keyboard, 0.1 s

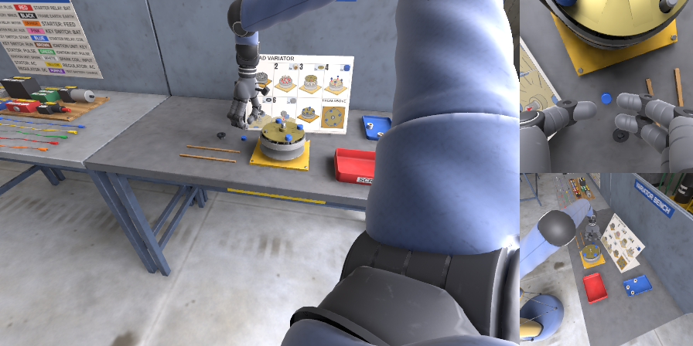R -53 414 798, -6 100 -6, -55 -8 -83, 24, tips 0 -24 159, 15 23 160, -15 23 160. Base. Head -43 39. Camera 483, 0 63 77, 100 0 0

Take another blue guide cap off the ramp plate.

> d18 r15 s4 i1 x1
